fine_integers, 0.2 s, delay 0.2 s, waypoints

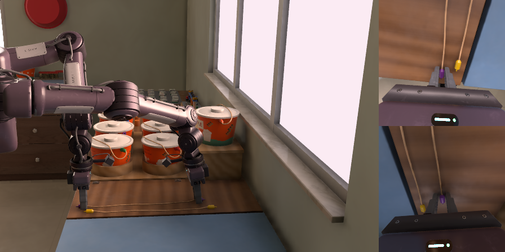R 666 -180 14, 13 -5 -99, 36 93 0, 20. L 320 -47 14, 0 -1 -100, -36 -93 1, 13. Base. Camera -26 -1288 644, 49 83 -28, 86 -50 2
66624,-18007,1389,5481,29546,-365,1961,31973,-4672,1389,30813,-5797,4,1271,0,0,0

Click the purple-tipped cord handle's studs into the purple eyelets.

66662,-17951,1606,5340,29529,-361,761,31946,-4665,1436,30899,-5667,-3,760,-22,-16,-7
